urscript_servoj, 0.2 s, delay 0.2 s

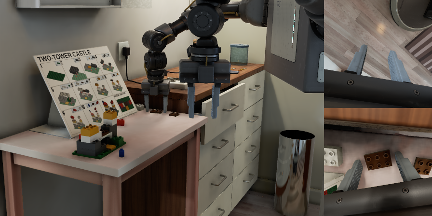R joints 92 63 -122 85 -65 -4 36, 457 -577 15, -3 -15 -99, -98 21 0, 64. L joints 117 28 -113 140 -66 8 108, 369 192 197, 0 0 -100, -100 2 0, 41. Torso joints 717. Base. Camera 500 1151 441, -4 -97 -24, -100 4 1
servoj([1.6037, 1.0912, -2.1291, 1.4860, -1.1325, -0.0708, 0.6212]) # right
rq_move(108) # right
servoj([2.0469, 0.4807, -1.9694, 2.4408, -1.1463, 0.1474, 1.8880]) # left
rq_move(159) # left
set_torso([0.717])
set_base([0.000, 0.000, 0.0000])

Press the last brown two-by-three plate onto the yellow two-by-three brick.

servoj([1.6037, 1.0908, -2.1289, 1.4867, -1.1334, -0.0707, 0.6216]) # right
rq_move(234) # right
set_base([0.000, 0.000, -0.0001])
